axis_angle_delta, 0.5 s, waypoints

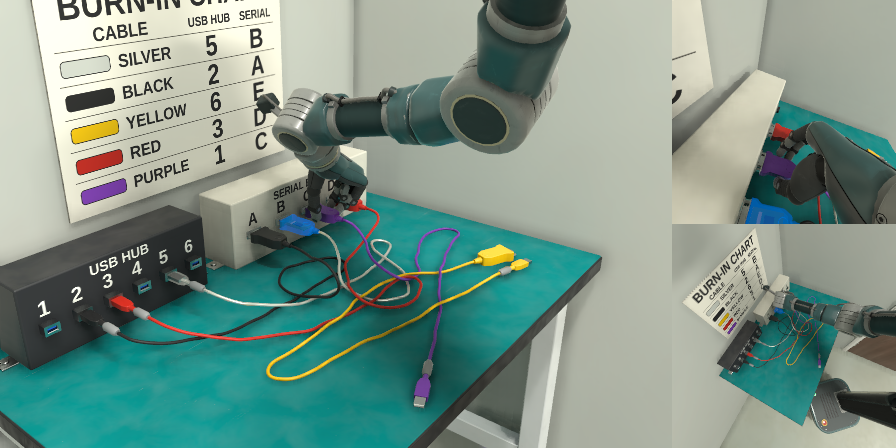R 224 -713 59, 20 -23 -95, -76 -65 0, 27, tips 10 26 124, 23 68 126, 6 69 125, -10 43 56, -22 41 51. Base. Camera 260 334 486, -5 -92 -40, -100 5 0

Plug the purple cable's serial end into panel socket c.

position: -0.3 0.6 1.0; rotation: -0.33 -0.84 0.44 0.3; gripper: 4.2; thumb: 0.4 -0.7 0.1; index: 0.0 0.8 0.0; middle: 0.0 0.7 0.0; ring: 0.0 -0.2 0.5; little: 0.0 -0.2 0.5
base: 0.0 0.0 -0.1
